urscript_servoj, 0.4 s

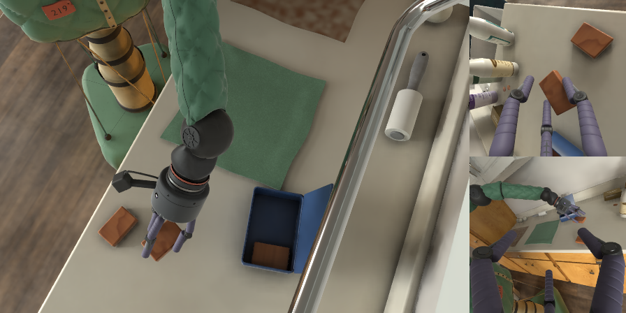R joints 35 19 20 96 62 77 32, 516 -247 296, 35 92 -18, 93 -34 10, 102. L joints 0 58 23 44 28 36 68, 775 13 97, 35 -57 -74, -93 -14 -33, 54. Torso joints 328. Camera 916 115 802, -32 11 -94, 36 93 -2
servoj([0.6091, 0.3320, 0.3436, 1.6704, 1.0759, 1.3487, 0.5539]) # right
rq_move(0) # right
servoj([-0.0003, 1.0206, 0.4066, 0.7626, 0.4955, 0.6307, 1.1810]) # left
rq_move(120) # left
set_torso([0.328])

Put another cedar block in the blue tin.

servoj([0.6087, 0.3328, 0.3435, 1.6695, 1.0765, 1.3475, 0.5547]) # right
servoj([-0.0058, 0.6964, 0.6044, 1.0620, 0.5790, 0.2618, 1.3167]) # left
rq_move(160) # left
